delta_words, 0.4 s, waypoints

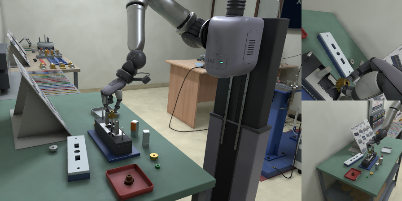R -122 306 803, 0 100 0, -87 0 -50, 5, tips 13 26 104, 13 49 105, 6 38 53, -9 36 47. Base. Camera 436, 2 31 95, 100 -5 0

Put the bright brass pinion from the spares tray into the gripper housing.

R down 14 close 5t500512496i502489496m500500500r500500500 B500500500
